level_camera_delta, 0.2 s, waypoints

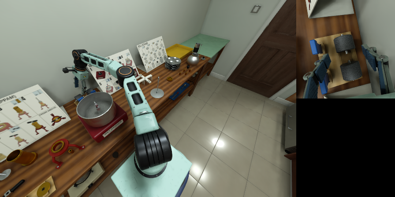R -536 534 569, -42 90 -14, -74 -25 63, 84. Base. Camera 672, 0 75 66, 100 0 0

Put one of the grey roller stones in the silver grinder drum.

R500511500501499500500
